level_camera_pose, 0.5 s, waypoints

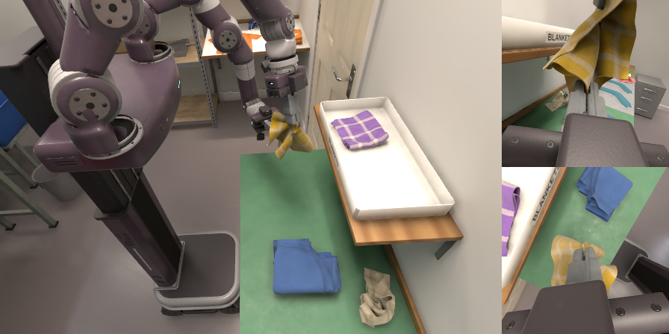R 77 447 581, 16 94 -30, -77 -7 -63, 2. L 50 568 667, 40 -12 -91, -91 1 -40, 6. Base. Camera 1653, -5 73 68, 100 7 0
R519612395516594470423493437002 L513642417540488409409501460006 B500500500

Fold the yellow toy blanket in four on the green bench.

R520617390520593469429491430004 L510632424537519409407502463000
